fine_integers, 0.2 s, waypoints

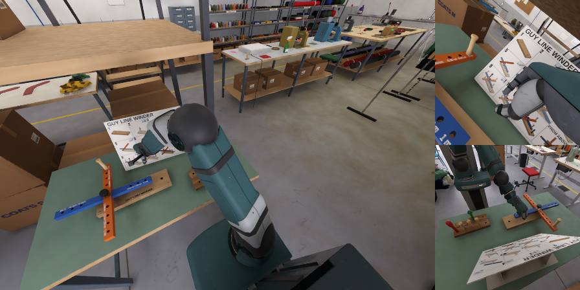R 600 293 152, 10 19 -98, 95 28 15, 15, tips 15 26 125, 15 68 125, 6 44 74. Base. Head -25 47. Camera 12 139 753, 62 -30 -73, -43 -90 0
59991,29284,15224,-18311,-24892,-3277,1506,1509,2590,12453,1510,6791,12534,612,4401,7387,0,0,0,-4445,8152

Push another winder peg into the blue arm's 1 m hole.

57661,24609,14992,-17978,-26309,-2217,1515,1520,2581,12452,1495,6798,12531,655,4398,7350,26,0,2,-4424,8155
